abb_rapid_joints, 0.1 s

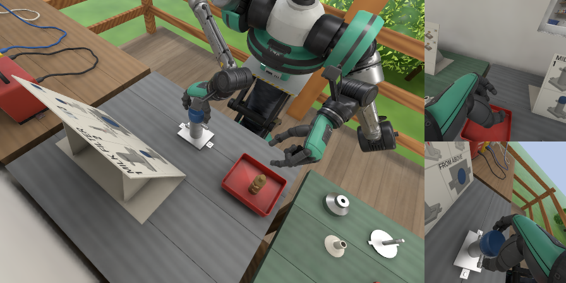R joints 127 10 -120 87 111 -106 162, 475 -82 982, -2 0 -100, -15 -99 0, 67, tips 15 6 125, 23 88 125, 6 87 125, -10 41 59, -22 41 53. L joints 36 48 -8 134 44 -86 87, 510 186 1064, 36 -60 -72, -86 -51 0, 25, tips 15 -19 124, 15 -74 125, 6 -44 74, -10 -40 66, -22 -39 60. Torso joints 228. Base. Camera 825 174 1480, -49 -26 -83, -58 81 9
T_ROB_R: MoveAbsJ [127.3,10.0,-120.2,86.5,111.5,-105.6,161.7], vmax, fine, tool0;
T_ROB_R: g_MoveTo 67.1;
T_ROB_R: Set_thumb [15.4,5.7,124.5];
T_ROB_R: Set_index [23.3,88.4,125.4];
T_ROB_R: Set_middle [5.9,87.2,125.1];
T_ROB_R: Set_ring [-9.8,41.2,58.6];
T_ROB_R: Set_little [-21.8,40.6,53.0];
T_ROB_L: MoveAbsJ [35.5,47.6,-8.5,133.7,43.5,-85.7,86.7], vmax, fine, tool0;
T_ROB_L: g_MoveTo 25.0;
T_ROB_L: Set_thumb [15.1,-19.1,124.0];
T_ROB_L: Set_index [15.2,-74.3,125.3];
T_ROB_L: Set_middle [6.0,-43.8,73.9];
T_ROB_L: Set_ring [-10.0,-40.0,65.7];
T_ROB_L: Set_little [-21.8,-38.7,59.9];
Set_torso [228.1];
Set_base [0.0,0.0,0.0];

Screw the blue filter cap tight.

T_ROB_R: MoveAbsJ [130.6,13.4,-120.1,96.2,103.2,-99.7,149.5], vmax, fine, tool0;
T_ROB_R: g_MoveTo 70.9;
T_ROB_R: Set_thumb [15.5,3.8,124.5];
T_ROB_R: Set_index [23.3,89.6,125.3];
T_ROB_R: Set_middle [5.9,88.9,125.0];
T_ROB_R: Set_ring [-9.8,40.2,61.6];
T_ROB_R: Set_little [-20.9,39.5,56.7];
T_ROB_L: MoveAbsJ [35.7,47.6,-8.5,133.8,43.6,-85.8,86.7], vmax, fine, tool0;
T_ROB_L: g_MoveTo 24.8;
T_ROB_L: Set_thumb [15.3,-18.5,123.9];
T_ROB_L: Set_index [15.2,-74.0,125.5];
T_ROB_L: Set_middle [5.7,-43.8,74.1];
T_ROB_L: Set_ring [-10.1,-40.2,65.3];
T_ROB_L: Set_little [-21.5,-38.6,59.9];
